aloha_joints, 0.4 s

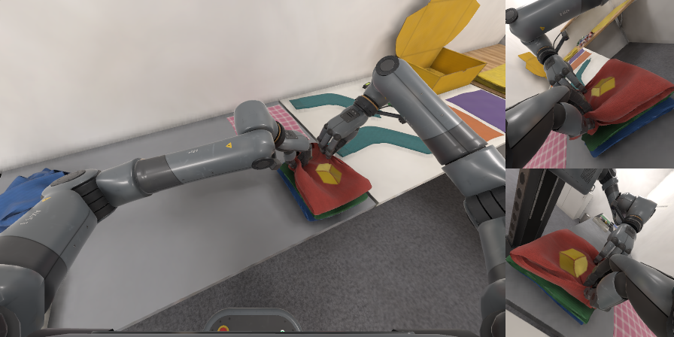R joints 47 53 -28 81 109 -101 -82, 562 -239 855, -1 11 -99, -41 90 10, 0, tips 19 48 120, 25 61 126, 6 57 124, -13 52 121. L joints 55 33 -59 112 51 -60 17, 509 -117 855, 8 -8 -99, -41 91 -11, 0, tips 16 -49 122, 25 -67 124, 6 -65 125, -14 -61 121. Torso joints 544. Base. Head 0 50. Camera 127 0 1294, 64 0 -77, 0 -100 0
[0.962, 0.577, -1.034, 1.961, 0.898, -1.051, 0.299, 0.00, 0.016, -0.049, 0.122, 0.025, -0.067, 0.124, 0.006, -0.065, 0.125, -0.014, -0.061, 0.121, 0.818, 0.929, -0.487, 1.416, 1.910, -1.759, -1.423, 0.00, 0.019, 0.048, 0.120, 0.025, 0.061, 0.126, 0.006, 0.057, 0.124, -0.013, 0.052, 0.121, 0.544, 0.000, 0.000, 0.000, 0.001, 0.872]

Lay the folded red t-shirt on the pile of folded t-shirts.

[0.972, 0.583, -1.040, 1.937, 0.955, -1.036, 0.280, 0.00, 0.018, -0.055, 0.118, 0.024, -0.058, 0.123, 0.006, -0.056, 0.123, -0.014, -0.062, 0.121, 0.839, 0.908, -0.515, 1.379, 1.888, -1.776, -1.420, 0.01, 0.017, 0.036, 0.123, 0.025, 0.059, 0.124, 0.006, 0.059, 0.124, -0.014, 0.060, 0.121, 0.543, 0.000, 0.000, 0.000, 0.001, 0.872]
